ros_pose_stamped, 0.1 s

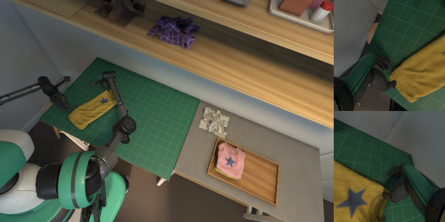R 675 -187 43, -6 -4 -100, 81 58 -7, 45, tips 15 17 124, 21 77 125, 4 77 125, -13 77 122, -27 80 109. L 510 16 54, -49 -36 -79, -64 -46 61, 44, tips 15 -17 124, 21 -76 126, 4 -76 125, -12 -77 122, -28 -79 109. Base. Camera -46 -428 1007, 47 -15 -87, -10 -99 12
right_pose: {position: {x: 0.6749, y: -0.1869, z: 0.0433}, orientation: {x: -0.457, y: -0.889, z: 0.031, w: 0.016}}
right_gripper: {position: 0.0452}
right_thumb: {thumb_x: 0.0146, thumb_y: 0.0169, thumb_z: 0.1241}
right_index: {index_x: 0.0209, index_y: 0.0770, index_z: 0.1253}
right_middle: {middle_x: 0.0038, middle_y: 0.0772, middle_z: 0.1253}
right_ring: {ring_x: -0.0125, ring_y: 0.0771, ring_z: 0.1218}
right_little: {little_x: -0.0272, little_y: 0.0799, little_z: 0.1095}
left_pose: {position: {x: 0.5100, y: 0.0160, z: 0.0544}, orientation: {x: 0.842, y: -0.430, z: -0.145, w: 0.290}}
left_gripper: {position: 0.0441}
left_thumb: {thumb_x: 0.0145, thumb_y: -0.0173, thumb_z: 0.1243}
left_index: {index_x: 0.0208, index_y: -0.0763, index_z: 0.1256}
left_middle: {middle_x: 0.0037, middle_y: -0.0764, middle_z: 0.1251}
left_ring: {ring_x: -0.0123, ring_y: -0.0769, ring_z: 0.1216}
left_little: {little_x: -0.0278, little_y: -0.0790, little_z: 0.1092}
base: {forward: 0.0000, left: 0.0000, turn_left: 0.000}

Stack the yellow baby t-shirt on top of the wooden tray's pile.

right_pose: {position: {x: 0.6775, y: -0.1857, z: 0.0555}, orientation: {x: -0.475, y: -0.880, z: 0.006, w: 0.005}}
right_gripper: {position: 0.0530}
right_thumb: {thumb_x: 0.0146, thumb_y: 0.0116, thumb_z: 0.1241}
right_index: {index_x: 0.0209, index_y: 0.0817, index_z: 0.1252}
right_middle: {middle_x: 0.0038, middle_y: 0.0818, middle_z: 0.1253}
right_ring: {ring_x: -0.0125, ring_y: 0.0821, ring_z: 0.1218}
right_little: {little_x: -0.0272, little_y: 0.0841, little_z: 0.1095}
left_pose: {position: {x: 0.5158, y: 0.0225, z: 0.0681}, orientation: {x: 0.845, y: -0.463, z: -0.124, w: 0.236}}
left_gripper: {position: 0.0507}
left_thumb: {thumb_x: 0.0145, thumb_y: -0.0126, thumb_z: 0.1243}
left_index: {index_x: 0.0208, index_y: -0.0811, index_z: 0.1256}
left_middle: {middle_x: 0.0037, middle_y: -0.0811, middle_z: 0.1251}
left_ring: {ring_x: -0.0123, ring_y: -0.0816, ring_z: 0.1216}
left_little: {little_x: -0.0278, little_y: -0.0837, little_z: 0.1093}
base: {forward: -0.0001, left: -0.0001, turn_left: 0.000}
